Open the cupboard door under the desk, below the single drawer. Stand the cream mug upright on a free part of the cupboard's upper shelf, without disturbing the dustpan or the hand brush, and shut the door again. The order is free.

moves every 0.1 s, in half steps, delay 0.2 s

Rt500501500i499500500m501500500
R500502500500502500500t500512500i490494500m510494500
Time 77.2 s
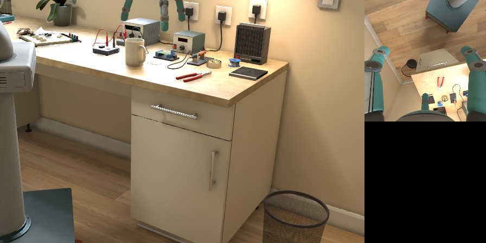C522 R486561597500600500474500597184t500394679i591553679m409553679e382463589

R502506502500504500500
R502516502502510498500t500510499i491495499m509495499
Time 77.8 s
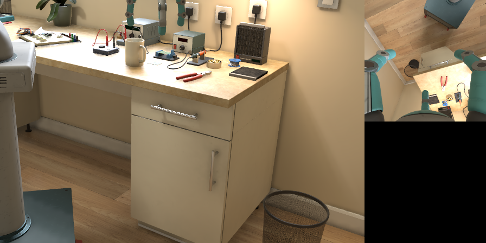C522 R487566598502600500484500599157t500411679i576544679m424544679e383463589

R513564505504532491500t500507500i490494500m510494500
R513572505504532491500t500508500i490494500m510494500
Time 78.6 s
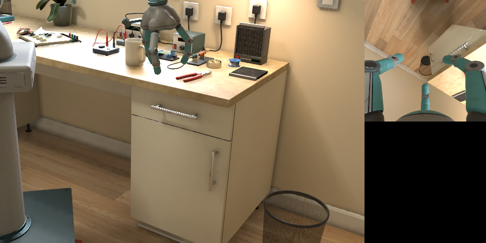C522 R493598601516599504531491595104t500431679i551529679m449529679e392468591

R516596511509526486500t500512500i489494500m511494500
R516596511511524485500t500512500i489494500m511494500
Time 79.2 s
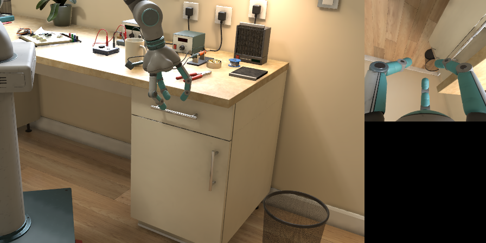C522 R500629604530595508555476580060t500453679i531518679m469518679e407479596

R525594511513522485500t500512500
R527594513516522487500t500503499i493496498m507496498
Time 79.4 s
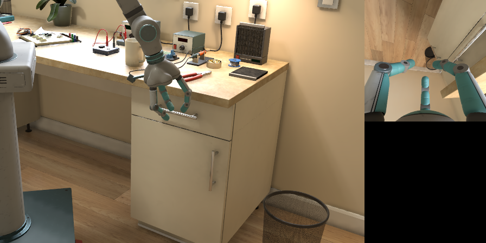C522 R502639606535593510560469574049t500461679i528516679m472516679e413485598

R531592514518520486500t500510495i484490492m516490492
R537582513518510486500t500504499i495497498m505497498e556572505
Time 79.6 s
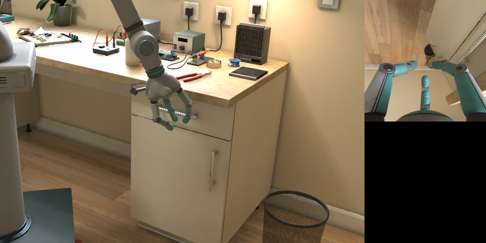C522 R505650607540591512565463567040t500469679i525515679m475515679e418492600

R539568511518498488500t500509497i493496496m507496496e556564493
R538558509516492491500t500497503i510506504m490506504
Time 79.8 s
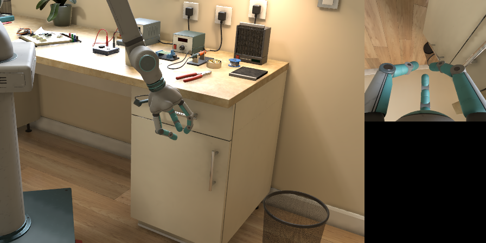C522 R508659609545588514567456560023t500473676i516509675m484509675e424501601

R543558512519486492500
R551562512521480494500
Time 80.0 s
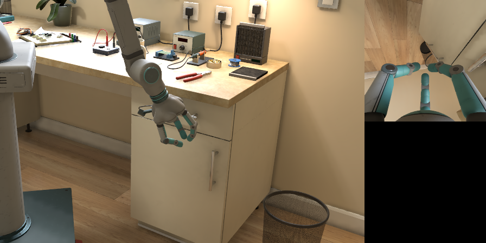C522 R513666610548585520565450558020t500476676i515509674m485509674e430508601

R549556512518480496500
R539546512514482497500
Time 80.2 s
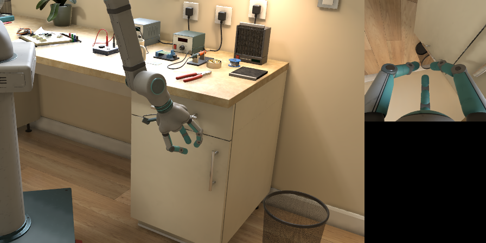C522 R518673612548583529561445557035t500472679i523513678m477513678e435515598

R531534510512486498500
R524528507508488498500
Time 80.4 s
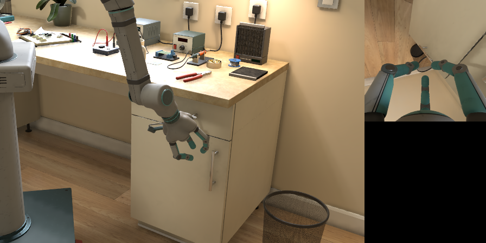C522 R523679613546581537556441558038t500471679i525514678m475514678e440524594

R524524509506488499500
R523526512506490499500
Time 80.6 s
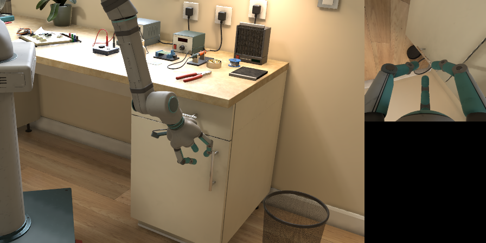C522 R525682615544579542554439558038t500471679i525514678m475514678e443530591

R521526512504492499500
R519526513504492499500
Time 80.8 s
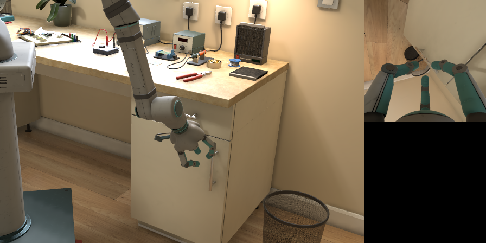C522 R528685616543578545551438559038t500471679i525514678m475514678e445534589

R519526513504492499500
R517526515
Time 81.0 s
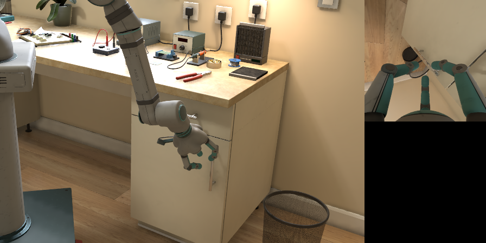C522 R530688618541578548549437560038t500471679i525514678m475514678e446538588

R517526515502498500500
R516526517
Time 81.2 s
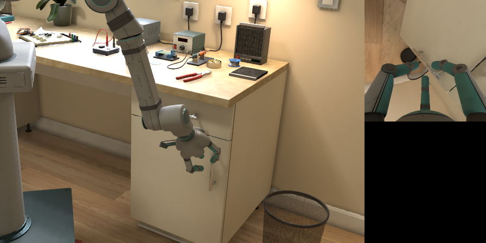C522 R532691619540577550547436561038t500471679i525514678m475514678e447543587

R514526518500498500500
R516526517
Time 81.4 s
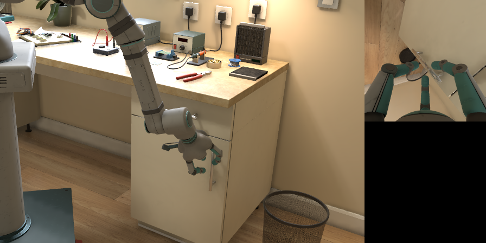C522 R534694621539577551547436561038t500471679i525514678m475514678e447547588

R514528518
R514526518502498500500
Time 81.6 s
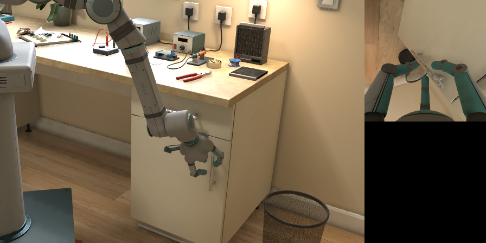C522 R535697623539577551547436561038t500471679i525514678m475514678e447551588

R511522516
R508518511
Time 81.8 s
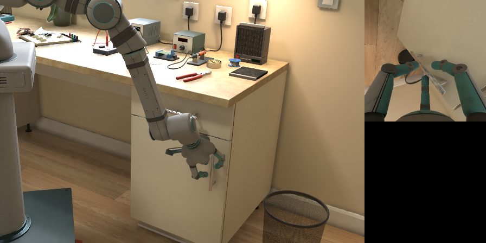C522 R537700625539577551547436561038t500471679i525514678m475514678e448555589

R506510507500500498500
hold
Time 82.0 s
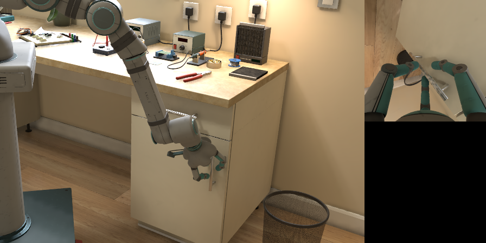C522 R538702627538577552546436561038t500471679i525514678m475514678e447559589

hold
Rt500503500i499499501m501499501
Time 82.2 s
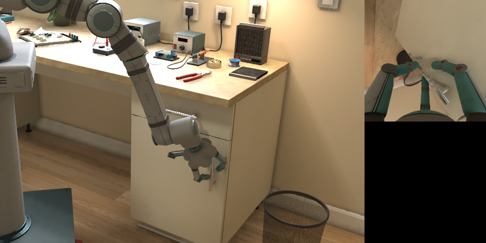C522 R538703627538577552546436561038t500471679i525514678m475514678e447561590

Rt500505500i497498501m503498501
Rt500505500i496498500m504498500
Rt500505500i495497500m505497500
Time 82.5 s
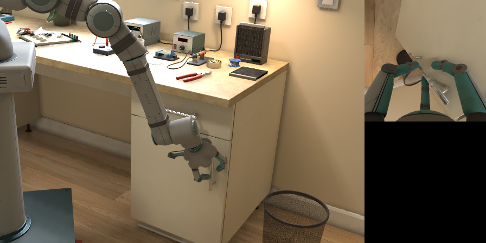C522 R538703627539576552546435561038t500472679i525514679m475514679e447561590

Rt500505500i495497500m505497500
Rt500501500i495497500m505497500
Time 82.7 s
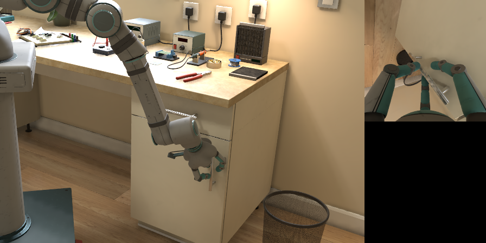C522 R538703627539576552546435561032t500475679i523513679m477513679e447561590

Ri495497500m505497500
Rt500499499i495497499m505497499
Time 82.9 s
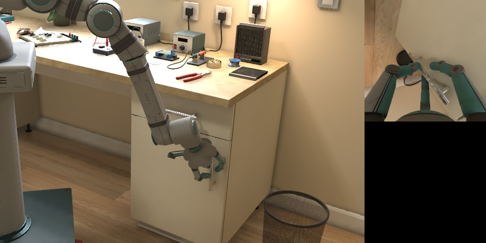C522 R538703627539576552546436561026t500478679i520511679m480511679e447561590

Ri495497499m505497499
Ri495497500m505497500
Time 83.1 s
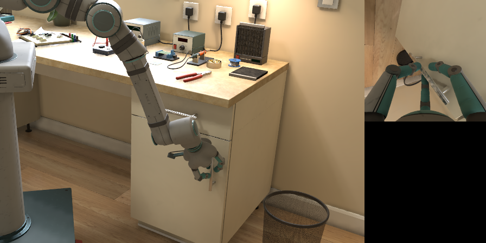C522 R538703627539576552546436561022t500477679i517510679m483510679e447561590

Ri496498500m501500500
Ri496498500
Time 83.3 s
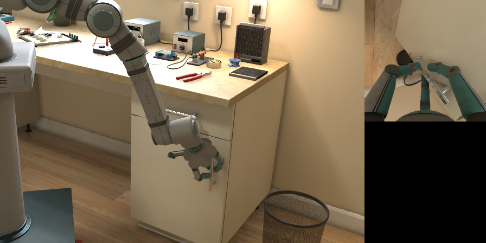C522 R539703627539576552546436561018t500476679i514508679m485508679e447561590

Ri495497500
Ri495497500m500500499
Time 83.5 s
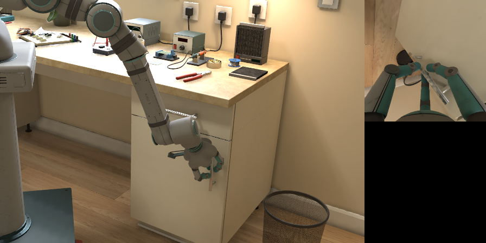C522 R539703627539576552546435561016t500476679i511506679m486508680e447561590

Rt500502499i498499498m504498498
Rt500510495i488493490m515491491
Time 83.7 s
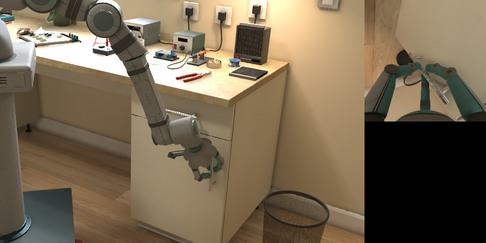C522 R538703627539576552546436561014t500476679i509505679m485509680e447561590

Rt500517492i480489484m523487485
Rt500518491i478487482m525485482
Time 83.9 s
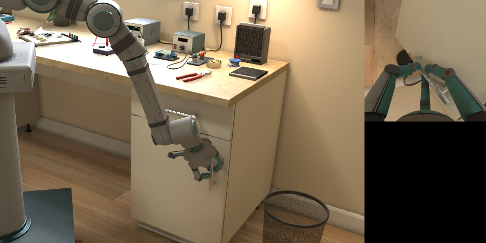C522 R538703627539576552546436561012t500477678i508504679m486508679e447561590

Rt500519490i475486480m528484479
Rt500521488i473484476m530481475
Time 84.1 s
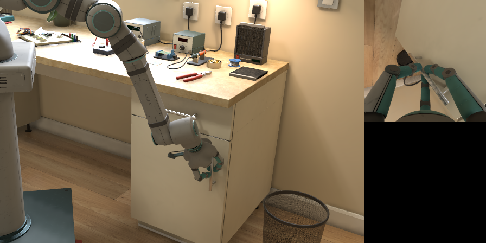C522 R538703627539577551546436561009t500480677i506504677m487508679e447562590

Rt500522487i471483474m532480473
hold
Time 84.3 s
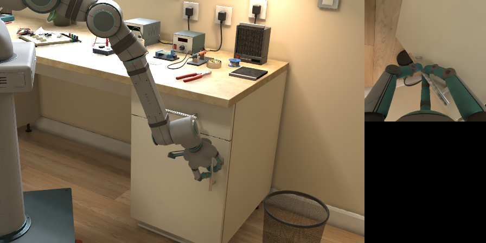C522 R538704627538577551546436561008t500480677i506504677m488508679e447562590

Ri472484475
hold
R499496496
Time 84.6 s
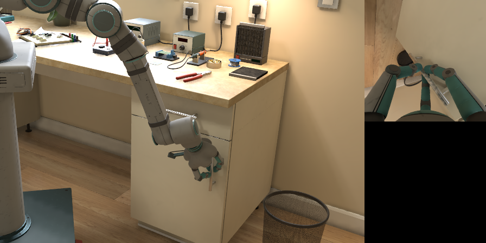C522 R538704627538577551546436562008t500481677i506504677m488508678e447561590

R494496493502502498500
R491496485502506498500
R485496478502510500500
R478496470500514500500m533479472
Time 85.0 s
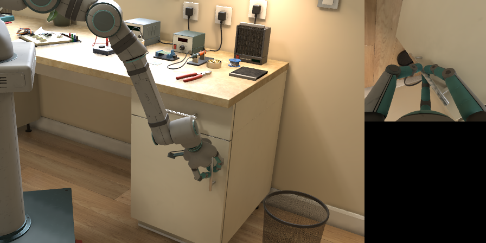C522 R538704627539577551547436561007t500481676i506504677m488509679e447561590

R475496466500516500500
R470496463500518500500
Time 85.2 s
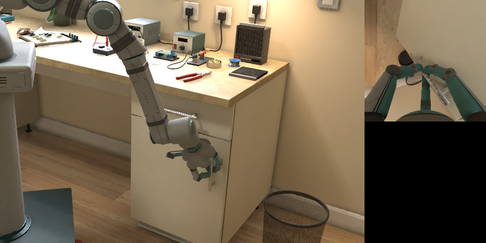C522 R537704625540577549549436560007t500482676i506504677m488509679e447560590

R463496458500522500500
R456496454500528500500
